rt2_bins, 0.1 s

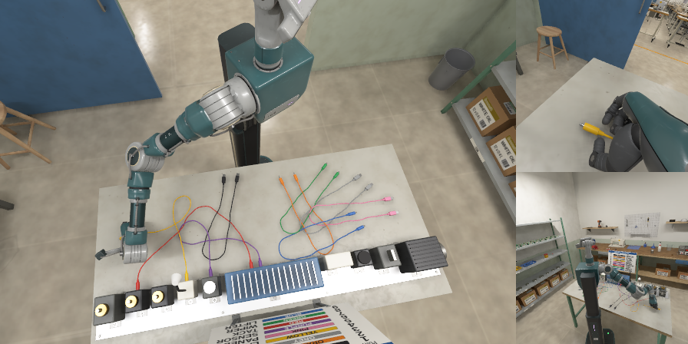R 44 -679 19, -14 -38 -91, -94 34 0, 12, tips 17 28 106, 18 66 108, 6 44 74, -10 40 66, -22 39 59. Base. Camera 491 -356 1142, -31 23 -92, 58 82 1

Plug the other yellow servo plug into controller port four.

0 127 127 127 128 128 127 223 128 128 128 128 128 128 128 128 128 128 128 128 128 128 128 128 128 128
